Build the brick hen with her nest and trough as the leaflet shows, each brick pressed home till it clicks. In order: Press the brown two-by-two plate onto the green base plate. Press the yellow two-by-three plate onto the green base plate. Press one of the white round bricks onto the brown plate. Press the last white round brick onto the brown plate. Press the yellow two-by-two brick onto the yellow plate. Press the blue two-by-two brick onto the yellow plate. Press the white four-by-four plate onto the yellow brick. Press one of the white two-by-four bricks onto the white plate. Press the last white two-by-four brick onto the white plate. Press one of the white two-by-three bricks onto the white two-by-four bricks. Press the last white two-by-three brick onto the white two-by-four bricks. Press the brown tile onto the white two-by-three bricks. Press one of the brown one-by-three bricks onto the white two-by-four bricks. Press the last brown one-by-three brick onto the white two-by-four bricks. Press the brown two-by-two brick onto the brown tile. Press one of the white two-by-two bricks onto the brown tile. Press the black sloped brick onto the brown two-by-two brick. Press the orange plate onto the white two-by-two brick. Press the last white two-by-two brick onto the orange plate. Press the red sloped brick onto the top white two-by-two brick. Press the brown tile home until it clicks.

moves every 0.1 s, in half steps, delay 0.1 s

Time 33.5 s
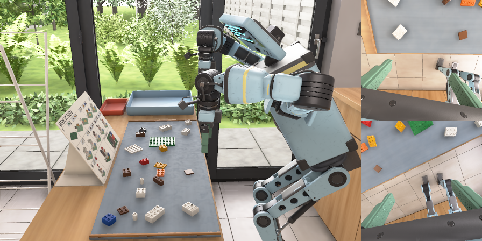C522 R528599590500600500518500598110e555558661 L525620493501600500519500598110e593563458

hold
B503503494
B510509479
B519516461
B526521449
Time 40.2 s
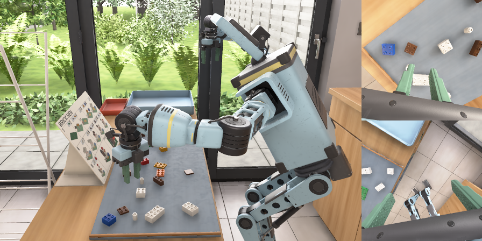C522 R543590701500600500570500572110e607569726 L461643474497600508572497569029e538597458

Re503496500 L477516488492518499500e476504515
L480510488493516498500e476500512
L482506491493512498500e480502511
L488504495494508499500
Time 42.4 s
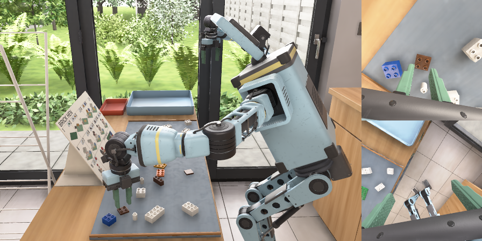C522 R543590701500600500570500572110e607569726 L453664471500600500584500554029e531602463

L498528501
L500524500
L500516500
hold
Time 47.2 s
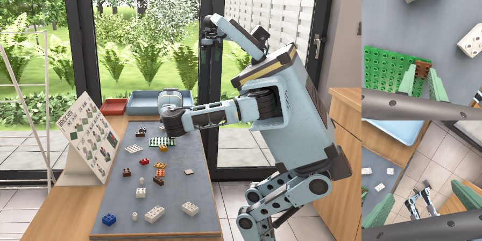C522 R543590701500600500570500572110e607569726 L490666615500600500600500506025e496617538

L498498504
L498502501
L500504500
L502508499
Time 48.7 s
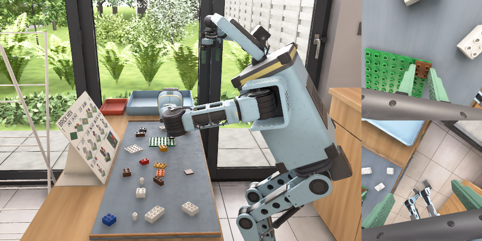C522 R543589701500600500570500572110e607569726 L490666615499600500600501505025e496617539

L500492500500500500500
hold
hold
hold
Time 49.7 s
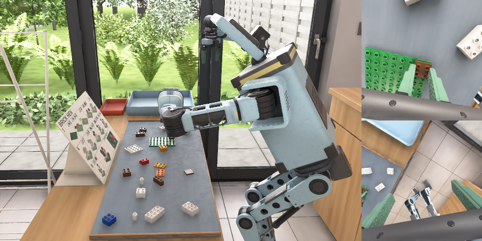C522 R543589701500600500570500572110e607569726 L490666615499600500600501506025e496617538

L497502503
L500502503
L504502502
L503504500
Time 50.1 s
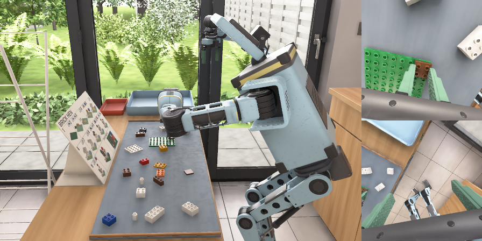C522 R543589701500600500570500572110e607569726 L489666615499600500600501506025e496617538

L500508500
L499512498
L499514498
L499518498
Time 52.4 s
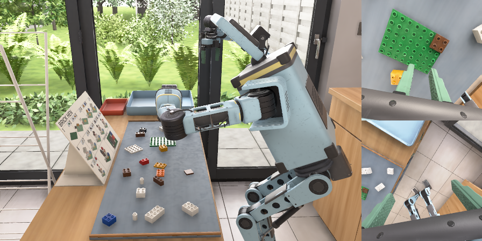C522 R543590701500600500570500572110e607569726 L488658598499600501594500535030e496614522

L489498392499446498500e527490400
L488502391499446498500e534486402
L486504392499446498500
L488508394499446498500
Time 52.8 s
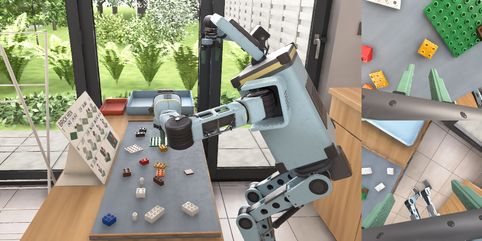C522 R543589701500600500570500572110e607569726 L485658575499600500572500570030e502613500

L489512398499450498500
L490514410500456500500
L491518430500464500500
L494520448500474500500
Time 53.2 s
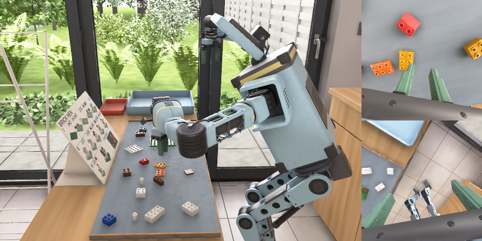C522 R543590701500600500570500572110e607569726 L482660553500600500541500591030e512611482

L496514473499486498500
hold
hold
hold
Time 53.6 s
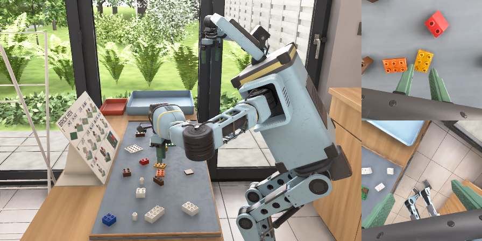C522 R543590701500600500570500572110e607569726 L481663546501600500529500596030e516610477

hold
L502512499498506501500
L503524500500512503500
L503526500501510502500
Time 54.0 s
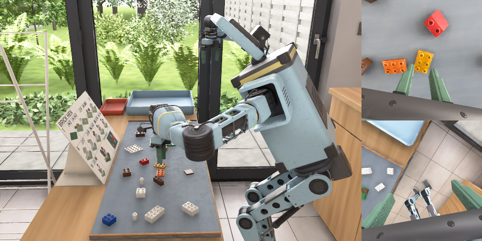C522 R543590701500600500570500572110e607569726 L482665546500600500532500595030e516611477

L502518499
L500514500
L500512500
L500508500
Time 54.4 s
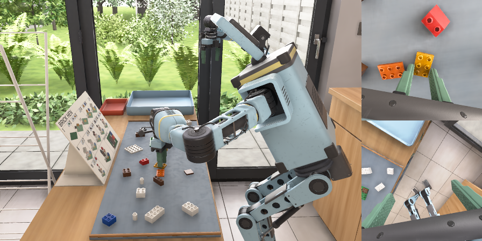C522 R543590701500600500570500572110e607569726 L482669547500600500534500594030e516612477

hold
L500500500500500500486
hold
hold
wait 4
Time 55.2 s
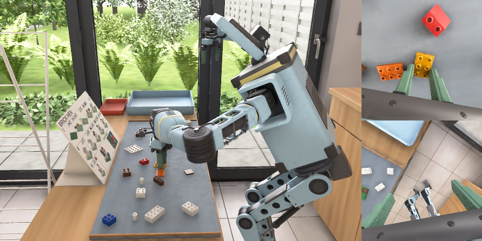C522 R543590701500600500570500572110e607569726 L482669546500600500534500594025e516612477

hold
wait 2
L500480500
L498460504
L498458525500494500500e481488518
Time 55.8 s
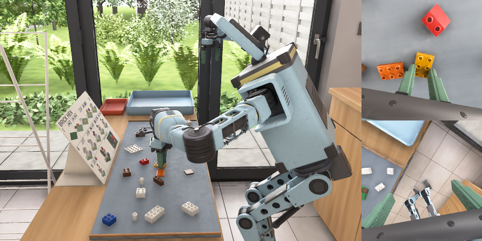C522 R543590701500600500570500572110e607569726 L482668546500600500534500594025e516612477

L498468551499490498500
L494476575499486498500
L493482589500484500500
L495486595500482500500
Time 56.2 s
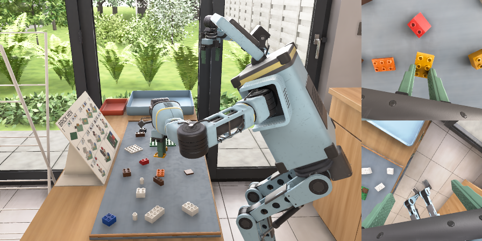C522 R543590701500600500570500572110e607569726 L481660556500600500528500596025e510611485

L495490595500480500500
L493494596501480502500e462506586
L493500596501482502500e467502586
L493504596500482500500
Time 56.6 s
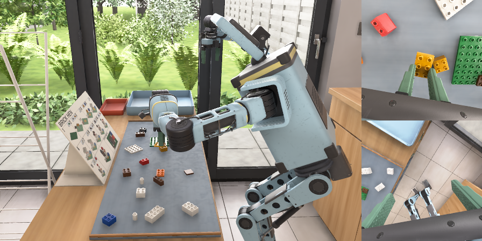C522 R543590701500600500570500572110e607569726 L480658577500600500514500599025e501614503

L495508595500482500500
L494516588501484502500
L495524576501486502500
L497528559501488502500
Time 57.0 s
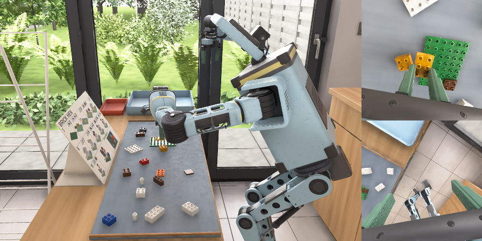C522 R543590701500600500570500572110e607569726 L479659597500600499500501600025e496616523

L497528541501492502500
L498518520500496500500
hold
hold
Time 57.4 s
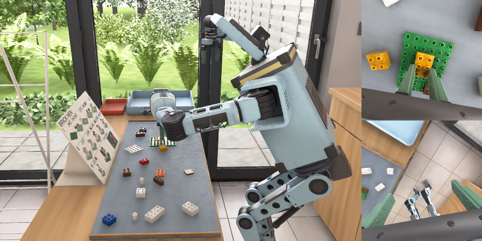C522 R543590701500600500570500572110e607569726 L478665607500600500494500600025e496619532

hold
hold
L504502502
L507504505
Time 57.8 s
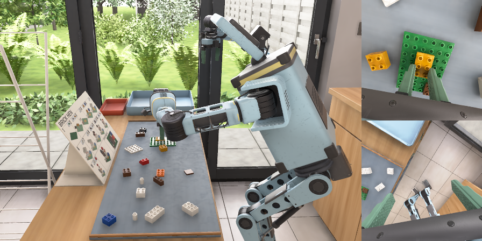C522 R543590701500600500570500572110e607569726 L478665607500600500494500600025e496619532

L505506503
L503506500
L499508498
L499510498
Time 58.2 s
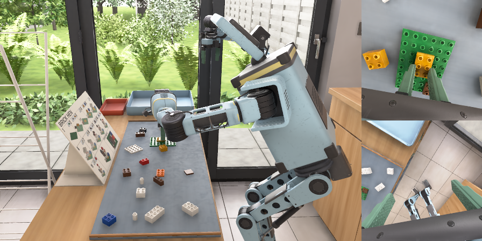C522 R543590701500600500570500572110e607569726 L479666607500600500494500600025e496619532

L500510500
L500512500
L500516500499500498500
L500520500
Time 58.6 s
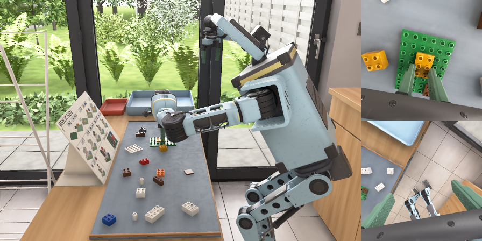C522 R543589701500600500570500572110e607569726 L479666607499600500494500600025e497620532

L502522499
L502520499
L502522499
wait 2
L500512500e499496498
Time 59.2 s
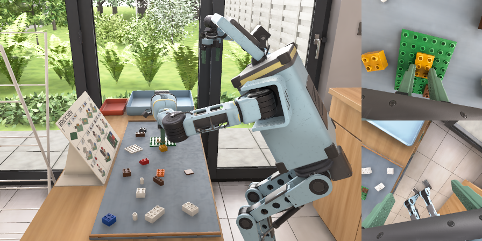C522 R543589701500600500570500572110e607569726 L479667607500600500494500600025e497620533

L500502500499500498510
L500500500499500498508
hold
hold
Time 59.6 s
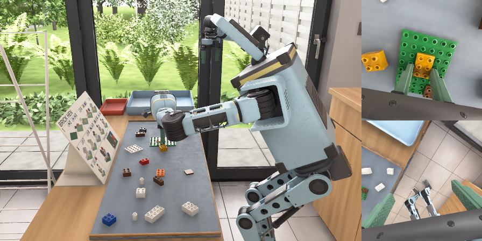C522 R542590701500600500570500572110e607569726 L479667607500600499494501600033e496619533

hold
hold
L500478500
L499458496
L496456473
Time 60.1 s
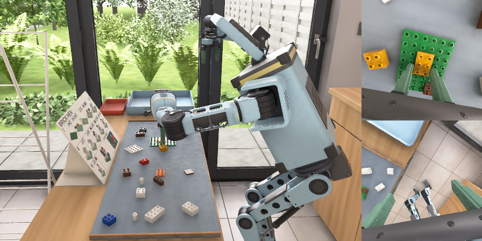C522 R542590701500600500570500572110e607569726 L479664607500600499494501600033e496618533

L491466442500500500494
L487476415
L486482398
L485488391e518486402
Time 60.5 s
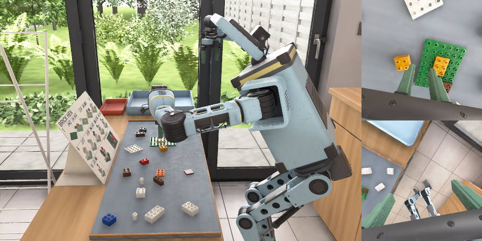C522 R543590701500600500570500572110e607569726 L477657593500600499494501600027e496615522

L484492389500500500500
L485496391
L485498391
L482500390
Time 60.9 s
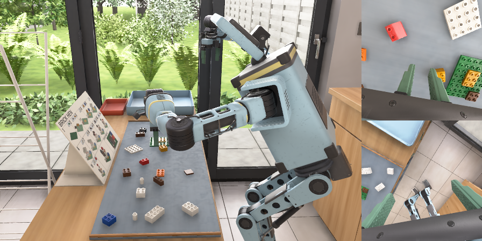C522 R543590701500600500570500572110e607569726 L474656569500600499494501600027e501613501

L482500390
L485504391500500500500
L484504389e551474427
L484508389
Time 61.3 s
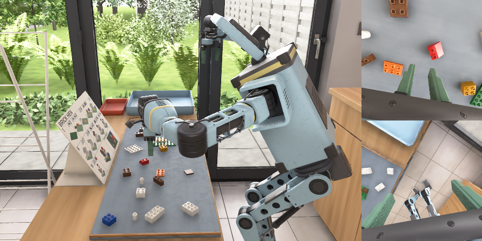C522 R543590701500600500570500572110e607569726 L470656545500600500494500600027e511610483

L484510392
L485514396
L488516406
L492520427
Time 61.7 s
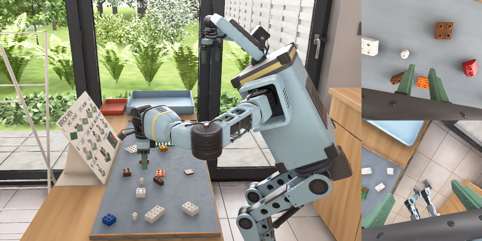C522 R543589701500600500570500572110e607569726 L466659522500600500494500600027e522606471

L494522448
L496516473
hold
hold
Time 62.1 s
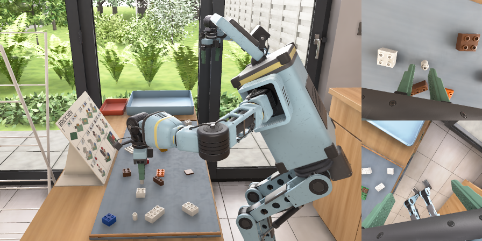C522 R543590701500600500570500572110e607569726 L465663513500600500494500600027e527605466

hold
hold
L498506507
L496514511
L498526507
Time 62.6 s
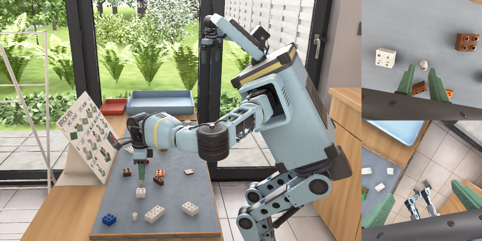C522 R543589701500600500570500572110e607569726 L465663514500600500494500600027e526605467

L500534503
L500526500
L500512500
L500504500
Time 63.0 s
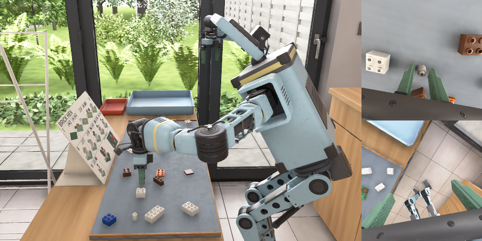C522 R543590701500600500570500572110e607569726 L464669514500600500494500600027e525607468

hold
hold
L500500500500500500481
hold
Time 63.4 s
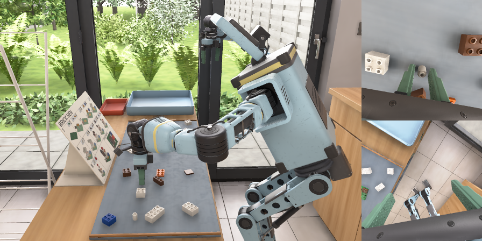C522 R543590701500600500570500572110e607569726 L464669515500600500494500600026e525607468

hold
hold
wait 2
L500478500
L501458504
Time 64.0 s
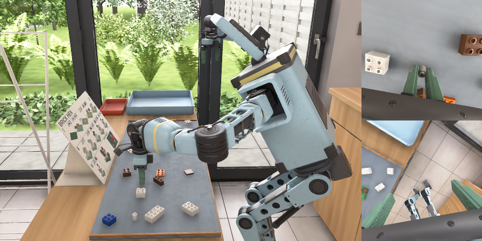C522 R543590701500600500570500572110e607569726 L464669515500600500494500600015e525607468

L506456526
L512464555
L518472581500500500500
L522480596e463504533
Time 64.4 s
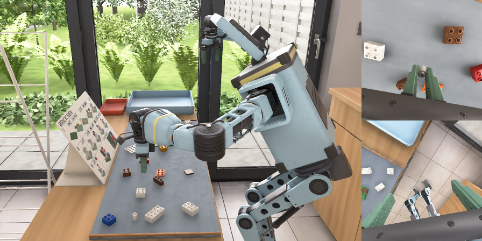C522 R543590701500600500570500572110e607569726 L466660522500600500494500600015e524606469

L523484603e456508544
L524486605e454514551
L525492603
L525494603502500499500
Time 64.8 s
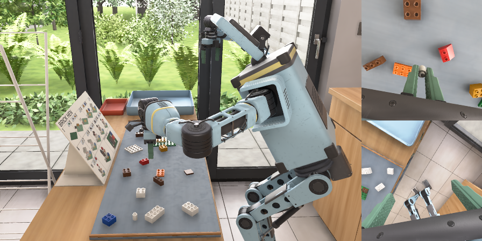C522 R543589701500600500570500572110e607569726 L472656545499600499494500600015e515608478

L524494605
L525494606
L525498606e460510580
L524500605e463510585
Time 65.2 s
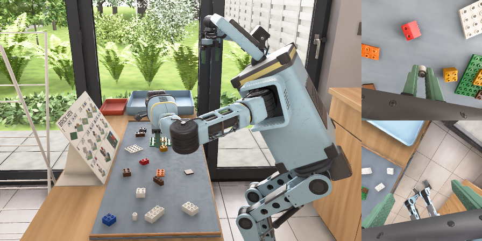C522 R543590701500600500570500572110e607569726 L477655567500600500494500600015e505612493

L524502605e467510586
L525506603e473510590
L524510602e480510592
L524512602e485510592
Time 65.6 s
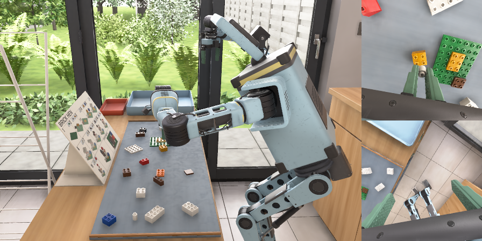C522 R543589701500600500570500572110e607569726 L483656590500600500494500600015e498614512

L523518595
L520522584
L516526567
L510526546
